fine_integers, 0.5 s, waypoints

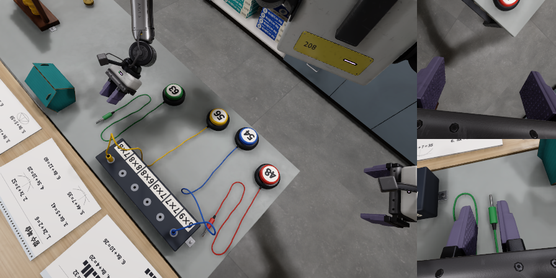R 409 -574 97, 79 -32 -53, -38 -92 -1, 28. L 454 170 291, -5 -31 -95, -99 -11 8, 94. Base. Camera 728 -180 775, -43 -6 -90, -40 91 13
40905,-57412,9733,25452,-5134,14200,2762,45435,17031,29127,21457,-19012,2479,9400,0,0,0

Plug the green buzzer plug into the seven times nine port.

40719,-57321,7370,25370,-5044,14286,2762,45462,16996,29124,21455,-19013,2483,9400,3,-7,0
